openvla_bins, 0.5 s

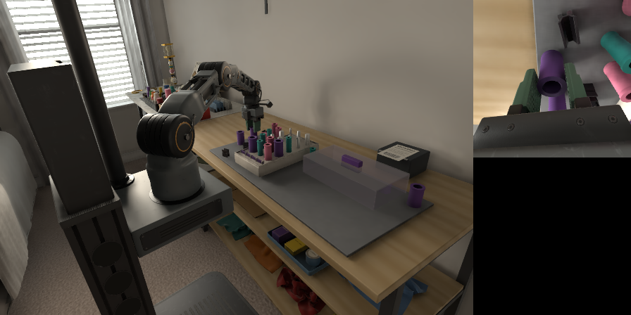R 80 -140 1320, 9 90 43, 67 26 -69, 35. Base. Camera 510, -8 -90 -43

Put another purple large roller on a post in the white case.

138 100 94 128 128 128 78 128 128 128
